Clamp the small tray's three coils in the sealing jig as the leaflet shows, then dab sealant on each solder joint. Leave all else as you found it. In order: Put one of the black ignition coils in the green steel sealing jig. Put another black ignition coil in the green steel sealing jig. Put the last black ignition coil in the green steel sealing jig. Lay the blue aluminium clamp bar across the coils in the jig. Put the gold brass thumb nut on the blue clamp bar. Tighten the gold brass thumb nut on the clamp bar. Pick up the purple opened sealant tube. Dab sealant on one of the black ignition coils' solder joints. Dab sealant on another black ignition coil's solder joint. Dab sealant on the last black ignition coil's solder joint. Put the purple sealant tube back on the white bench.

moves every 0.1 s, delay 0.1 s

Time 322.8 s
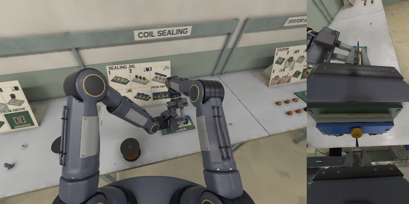C549 R539660353522570432595500531026e544578329 L540652352577548542529533410018e452560317 E500549

hold
R499499499 L499499500500500500497
L499500500500500500508
L499500500
R499499500 L499500500500500499497
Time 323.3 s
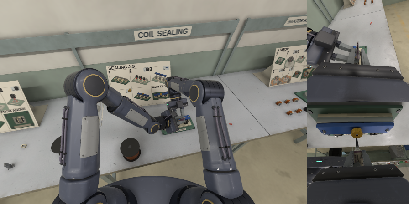C549 R538660353522570432595500531026e544578329 L540652352577548542529533410015e452560317 E500549

hold
hold
L500499499500500500508
hold
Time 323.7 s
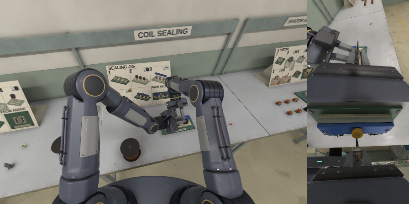C549 R538660353522570432595500531026e544578329 L540652352578547542529532410016e451561318 E500549

L500499499500500500497
hold
hold
L500500499500500500496
L500500499500500500508
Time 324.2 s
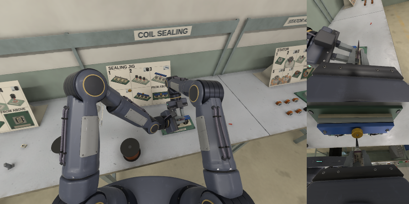C549 R538660353522570432595500531026e544578329 L540652352577547542529532410012e451561318 E500549

hold
hold
R500500498500500500505 L500500499500500500505
hold
R500500498 L500500498
Le497503502
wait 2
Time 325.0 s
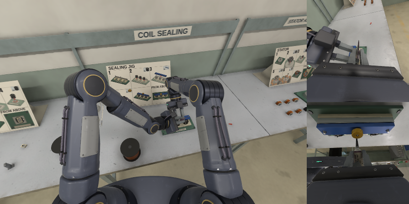C549 R538661353522570432595501531026e544578329 L540653352577547542529532410011e451561318 E500549

hold
R500500499500500500508 L500499499500500500508
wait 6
R500499498 L500499498
R500500498
R499500498 L500500498
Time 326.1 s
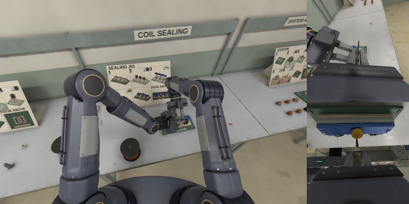C549 R538660353522570432595501531026e544578329 L540653352577547542529532410012e450561318 E500549

R499500498 L500500498
hold
hold
hold
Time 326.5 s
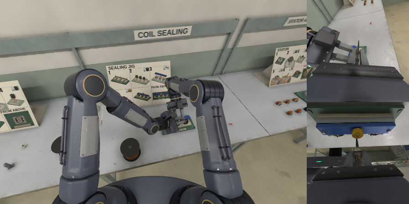C549 R538661352522570432595501531026e544578329 L540653351577547542529532410012e451561318 E500549

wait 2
R500499499
R500499500 L501499500
R500500500
R500500500
R500500500
L500499499
